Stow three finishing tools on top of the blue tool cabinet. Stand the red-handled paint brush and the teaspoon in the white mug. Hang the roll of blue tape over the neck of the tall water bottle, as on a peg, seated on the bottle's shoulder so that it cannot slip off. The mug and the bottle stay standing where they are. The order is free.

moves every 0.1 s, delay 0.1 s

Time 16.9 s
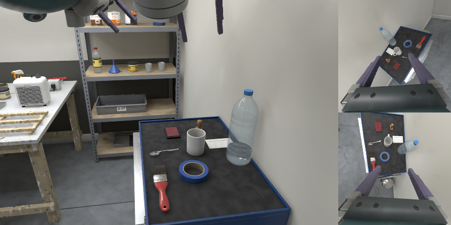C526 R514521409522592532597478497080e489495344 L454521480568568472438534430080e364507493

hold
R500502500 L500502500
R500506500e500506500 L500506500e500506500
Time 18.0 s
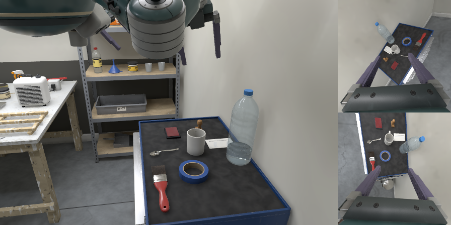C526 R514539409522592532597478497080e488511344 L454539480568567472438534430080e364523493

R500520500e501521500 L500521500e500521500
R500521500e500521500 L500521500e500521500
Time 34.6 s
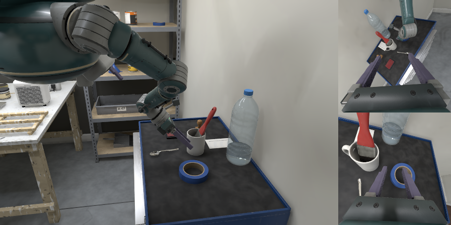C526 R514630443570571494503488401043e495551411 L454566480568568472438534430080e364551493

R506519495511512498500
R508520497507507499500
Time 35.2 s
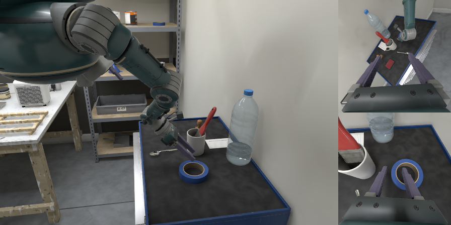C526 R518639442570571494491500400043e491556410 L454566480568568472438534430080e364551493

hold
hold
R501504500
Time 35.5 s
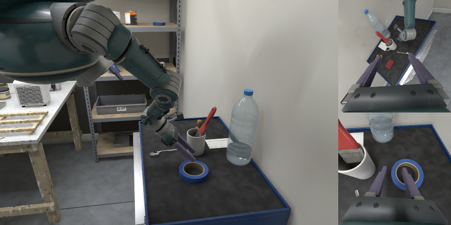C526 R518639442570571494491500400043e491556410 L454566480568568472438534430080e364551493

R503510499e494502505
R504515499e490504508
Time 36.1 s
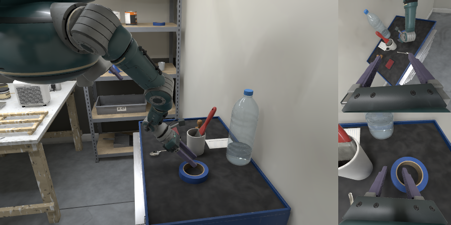C526 R520646441571571493491500400043e485559413 L454566480568568472438534430080e364551493

hold
hold
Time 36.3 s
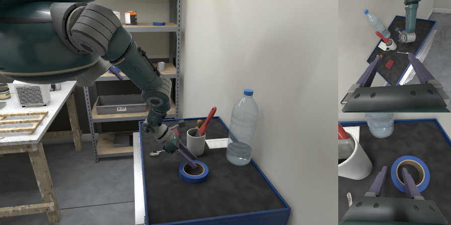C526 R520647441570571494491500400043e484560413 L454566480568568472438534430080e364551493

R500500500500500500460
R501499500500500500460
R500500500500500500460
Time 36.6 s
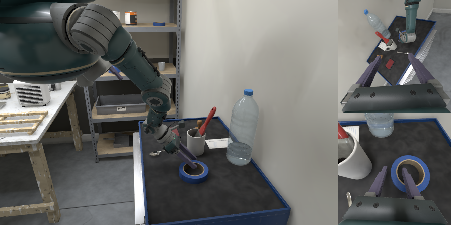C526 R520647441570571494491500400043e484560413 L454566480568568472438534430080e364551493

R500500500500500500460
R499500501500500500467
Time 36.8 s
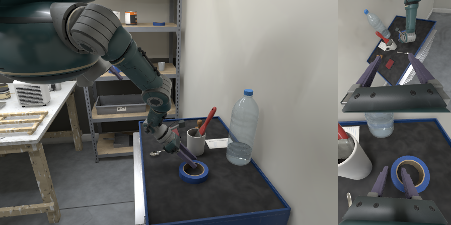C526 R520647441570571494491500400028e484560413 L454566480568568472438534430080e364551493

hold
hold
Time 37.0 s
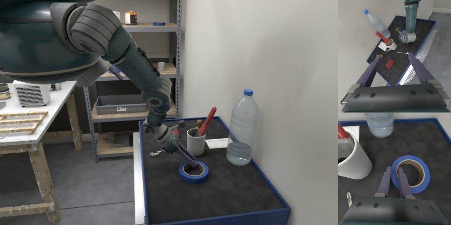C526 R520647441570571494491500400018e484560413 L454566480568568472438534430080e364551493

hold
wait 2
R501495500
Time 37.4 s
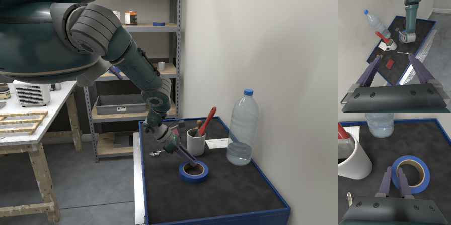C526 R520647441570571494491500400017e484560413 L454566480568568472438534430080e364551493

R501488500
R502476500
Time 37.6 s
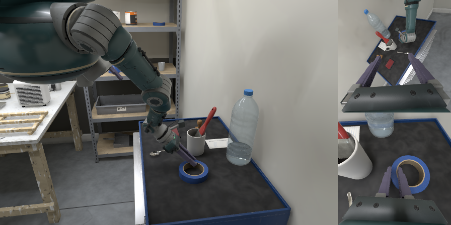C526 R519647441570571494491500400017e484559413 L454566480568568472438534430080e364551493

R503465501499499500500
R507456504499498501500
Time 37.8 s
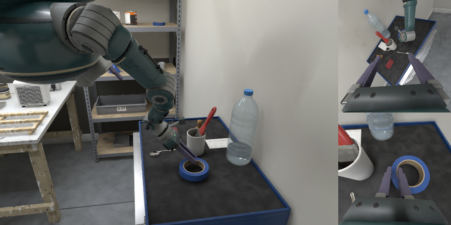C526 R520640442570571494491500400017e492554411 L454566480568567472438534430080e364551493

R510451506500496501500
R513448507500495500500
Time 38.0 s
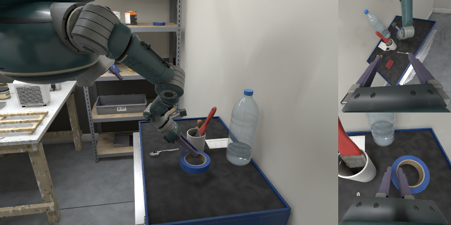C526 R521633442570571495493500400017e496551410 L454566480568567472438534430080e364551493

R514447507499494500500e525465489
R516447509499494500500e522463489
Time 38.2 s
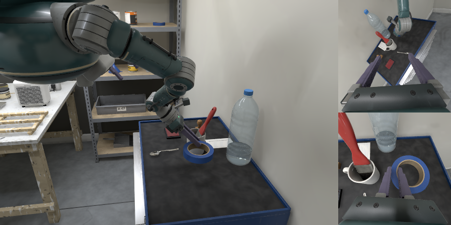C526 R523623443570572498496500400017e502545407 L454566480568567472438534430080e364551493

R516447509500493501500
R517447509500493501500
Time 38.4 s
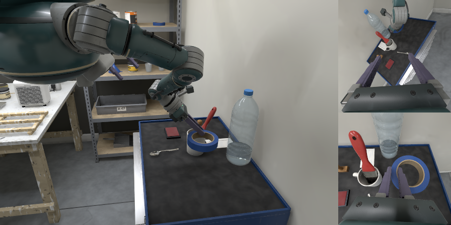C526 R527609446569572501502500400017e508533403 L454566480568567472438534430080e364551493

R518448510500493500500
R520449511499492500500
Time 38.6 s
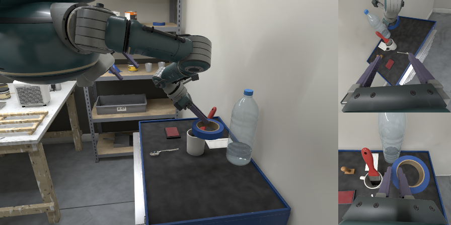C526 R531598448569573505507500400017e511527399 L454566480568567472438534430080e364551493

R521450512500491500500
R523451513500490500500e505472484
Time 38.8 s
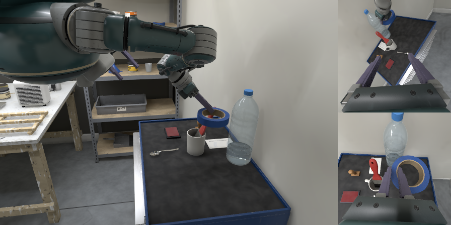C526 R535587450568573509513500401017e513521395 L454566480568567472438534430080e364551493

R526454514500489499500
R531459517500487499500
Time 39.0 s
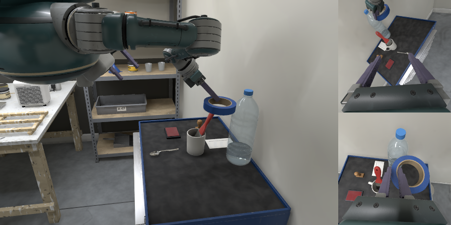C526 R539579452567573513519500402017e513518393 L454566480568567472438534430080e364551493

R535466519500485499500
R537478521500484499500
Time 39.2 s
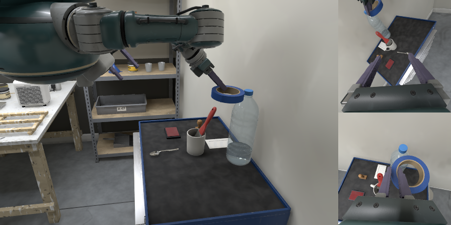C526 R545570455566573519528500404017e513514390 L454566480568567472438534430080e364551493

R536489521501484498500
R530498517501487498500
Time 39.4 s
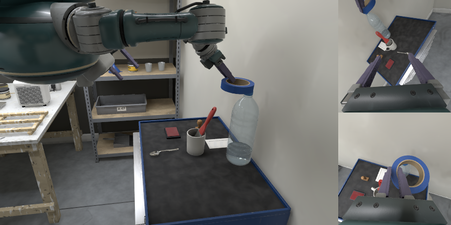C526 R553565460564573526538500408017e513513389 L454566480568567472438534430080e364551493

R520502510501491498500
R509503505
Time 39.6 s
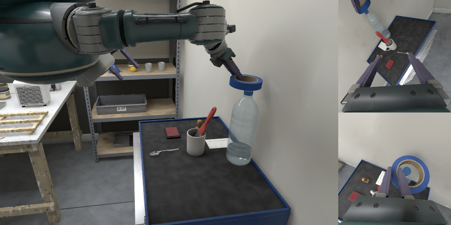C526 R560564464561571534549500413017e513513389 L454566480568568472438534430080e364551493

hold
R500501501
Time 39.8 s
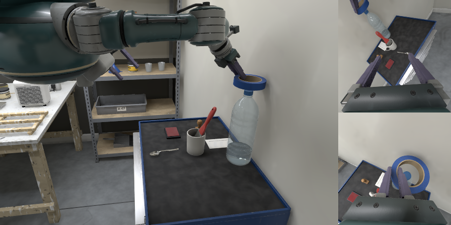C526 R562565465561571536551501414017e513514389 L454566480568568472438534430080e364551493

hold
hold
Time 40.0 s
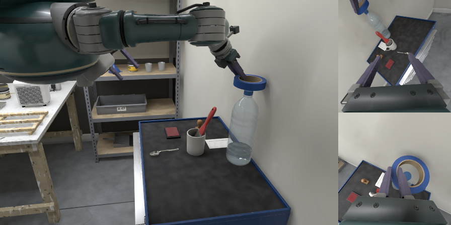C526 R562565465561571536551500414017e513514389 L454566480568568472438534430080e364551493

R500504500499499500500
R499508500
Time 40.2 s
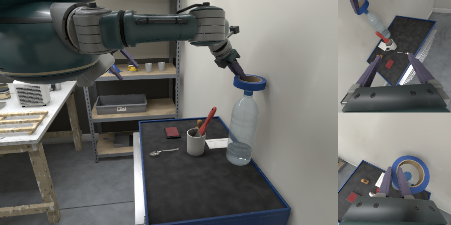C526 R562565465561571536551500414017e513514390 L454566480568568472438534430080e364551493

R499515500
R499522500
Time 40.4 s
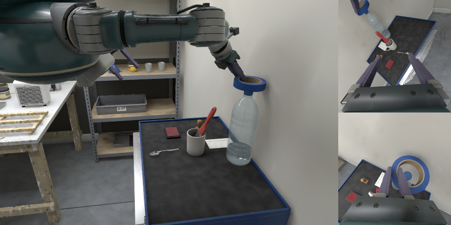C526 R562567465561571536551500414017e513515390 L454566480568568472438534430080e364551493

R500526500
R500526500
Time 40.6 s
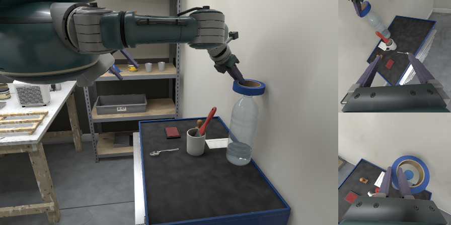C526 R561571465561571536551500414017e513516390 L454566480568568472438534430080e364551493

R500522499
R500517499e499504502
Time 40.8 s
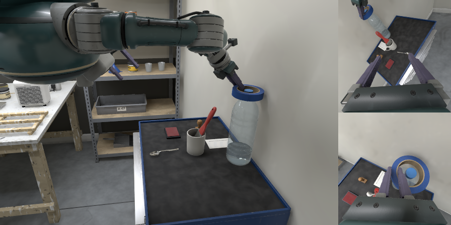C526 R562576465561571536551500414017e513518391 L454566480568568472438534430080e364551493

R500510500e500502504
R500506501e499500501
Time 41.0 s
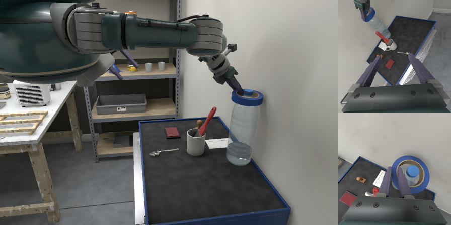C526 R561581465561571536551500414017e513520392 L454566480568568472438534430080e364551493

hold
hold
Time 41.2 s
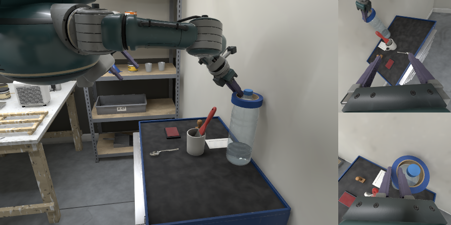C526 R561582465561571536551500414017e513520393 L454566480568567472438534430080e364550493

hold
hold
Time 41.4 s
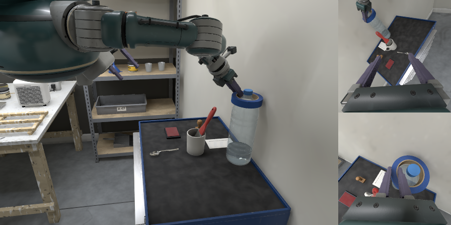C526 R561582465561571536551500414017e513520393 L454566480568567472438534430080e364551493

R500499501500500500510
R499499502500500500507
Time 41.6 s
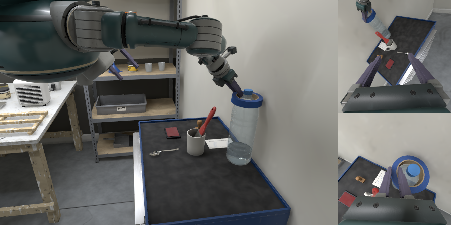C526 R561582465561571536551500414017e513520393 L454566480568568472438534430080e364551493

hold
R499499500
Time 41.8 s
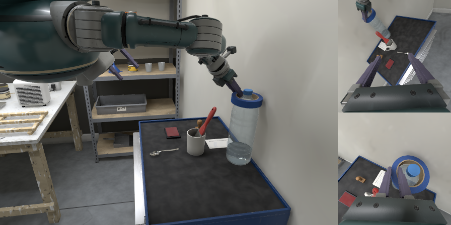C526 R561582465561571536551500414017e513520393 L454566480568568472438534430080e364551493

R499496499
R498492498
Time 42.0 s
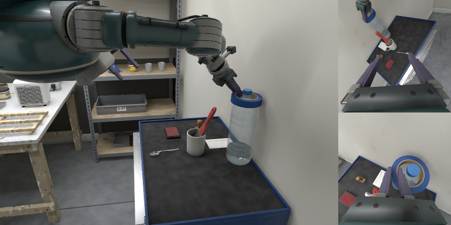C526 R561582465561571536551500414017e513520393 L454566480568568472438534430080e364551493

R495485497
R491479495
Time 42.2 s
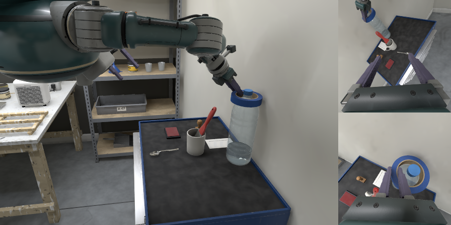C526 R561580465561571536551500414020e513519392 L454566480568568472438534430080e364551493

R487475493
R486474492
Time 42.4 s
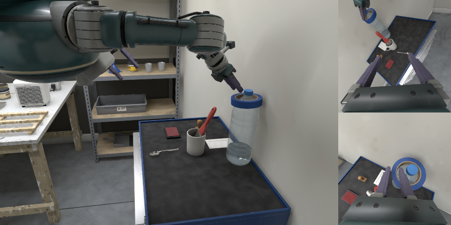C526 R559576464561571536551500414024e513517390 L454566480568568472438534430080e364551493

R488478492
R491484494
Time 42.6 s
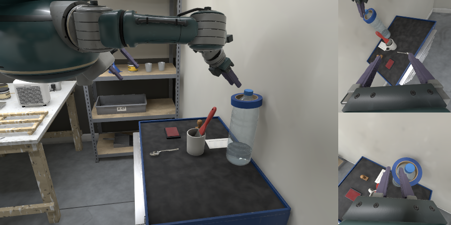C526 R556570462561571536551500414024e513515387 L454566480568568472438534430080e364551493

R495492497
hold
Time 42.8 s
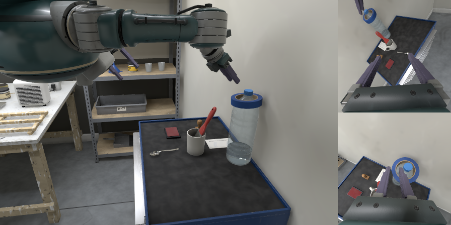C526 R554567461561571536551500414024e513514385 L454566480568568472438534430080e364551493

hold
R493502500
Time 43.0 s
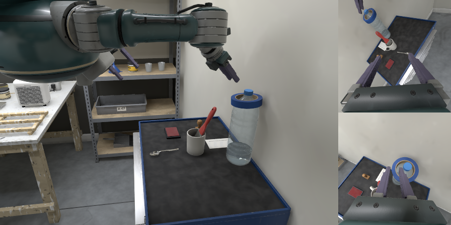C526 R554566461561571536551500414024e513514384 L454566480568568472438534430080e364551493

R485505500499500501506
R473511499499501502500
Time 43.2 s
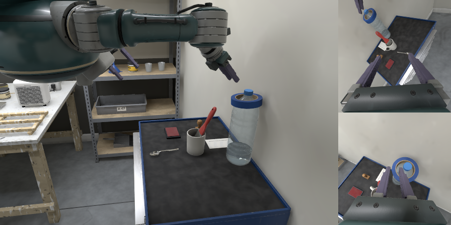C526 R553566461561571536551500414024e513514384 L454566480568568472438534430080e364551493

R463516500499501503511e500501507 Le500500501
R455522499498502504500
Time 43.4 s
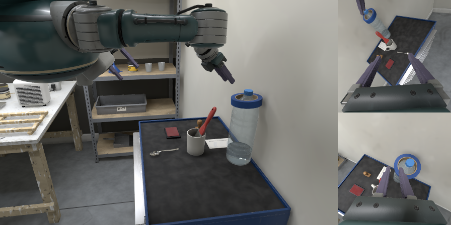C526 R548568460560572535551500414024e513515385 L454566480568568472438534430080e364551493

R454526499498502504509
R454530499498502504500
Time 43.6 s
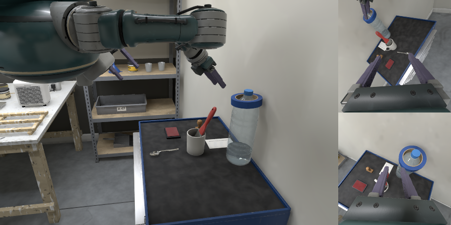C526 R536574460558574533550500413039e513516389 L454566480568568472438534430080e364551493

R455533499498502504504
R456535499498502504500
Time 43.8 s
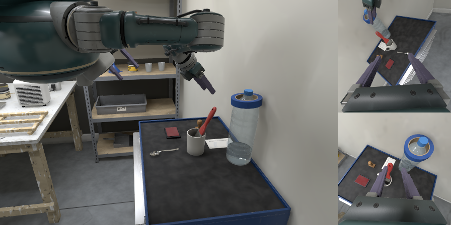C526 R526580460557576531548500412044e513519393 L454566480568568472438534430080e364551493

R458536499498501504504e493518527
R458538500498501504500
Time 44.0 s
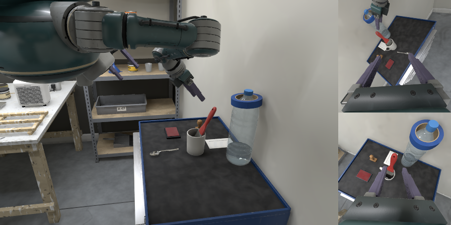C526 R517588460555578530547500412048e512523399 L454566480568568472438534430080e364551493

R460538500498502503500
R461539499498502503500
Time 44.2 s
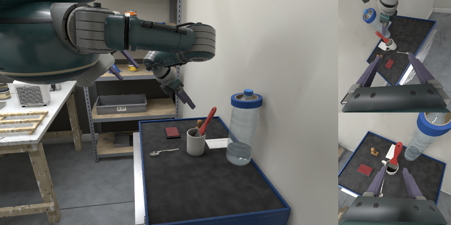C526 R509595460553580528546500411048e509529405 L454566480568568472438534430080e364551494

R461540499499501503500
R462540499499501504500
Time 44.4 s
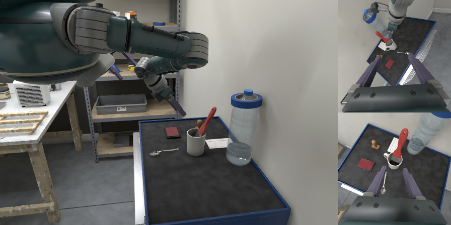C526 R503602460553581527545500411048e507532408 L454566480568568472438534430080e364551494

R462541499499501504500
R463542499498502503500e473528518
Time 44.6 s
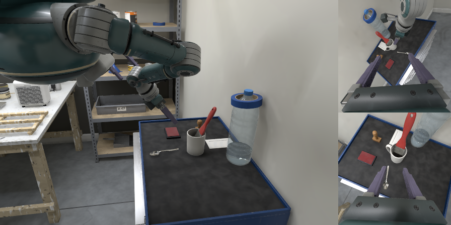C526 R495610460551582526544500410048e503538411 L454566480568568472438534430080e364551494

R465542499498502503500e471526516
R469541500499501503500
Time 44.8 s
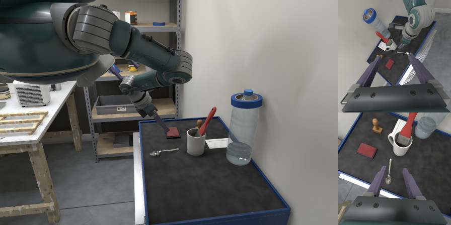C526 R487619459550584524543500410048e497544415 L454566480568568472438534430080e364551494

R476539500
R487534502499500502500
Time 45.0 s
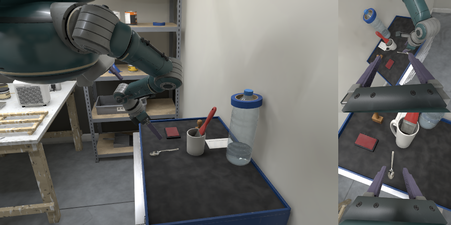C526 R480628459548585522542500409048e491550418 L454566480568568472438534430080e364551494

R497529503
R503520503
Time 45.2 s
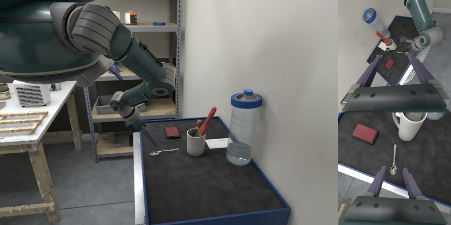C526 R477635460547585522542500409048e486554419 L454566480568568472438534430080e364551494

R504513502
R503505502
